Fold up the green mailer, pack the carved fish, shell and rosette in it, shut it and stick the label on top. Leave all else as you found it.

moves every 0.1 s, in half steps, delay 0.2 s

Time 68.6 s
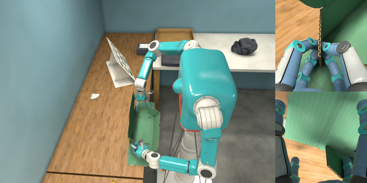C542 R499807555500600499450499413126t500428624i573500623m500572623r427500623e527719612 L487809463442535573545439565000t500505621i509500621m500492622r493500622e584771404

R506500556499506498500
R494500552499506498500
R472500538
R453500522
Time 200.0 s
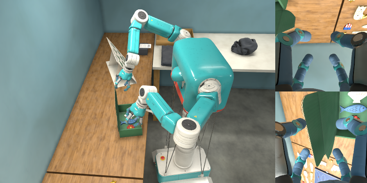C542 R464737525464593495572524435065t500461623i539500623m500539623r461500623e497657592 L487732449459591494563524427046t500529623i530500623m500470623r470500623e546680390

R465500495503498486500
L502498499
R503496501
R503496501498500501500
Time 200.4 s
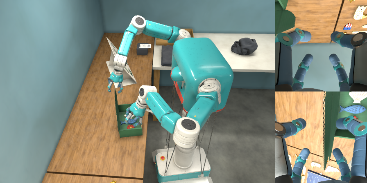C542 R456738523474597497576518438065t500461623i539500623m500539623r461500623e495662589 L486732449459591494563524427046t500529623i530500623m500470623r470500623e547680390

hold
R501500502t500504500i496500500m500496500r505500500
R503510501i495500500m500495500
R504520500t500505500i495500500m500495500r505500500
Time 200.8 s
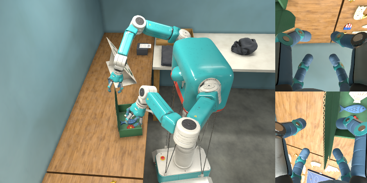C542 R456738523474597496576518437064t500461623i538500623m500539623r462500623e495662589 L486732449459591494563524427046t500529623i530500623m500470623r470500623e547680390

R504524500t500505500i494500500m500495500r506500500
R502524499t500504500i494500500m500495500r506500500
R504524498t500504500i494500500m500495500r506500500
R504522500t500504500i494500500m500495500r506500500
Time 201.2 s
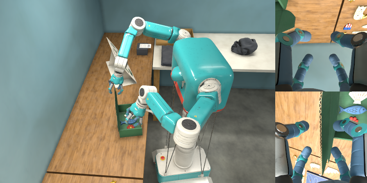C542 R457743523474597496576518437052t500468623i532500623m500533623r469500623e494665588 L487732449459591494563524427046t500529623i530500623m500470623r470500623e547680390

R503518501t500504500i494500500m500495500r506500500
R502514499t500504500i494500500m500495500r506500500
R502508499t500504500i494500500m500495500r506500500
Rt500504500i494500499m500495500r506500499
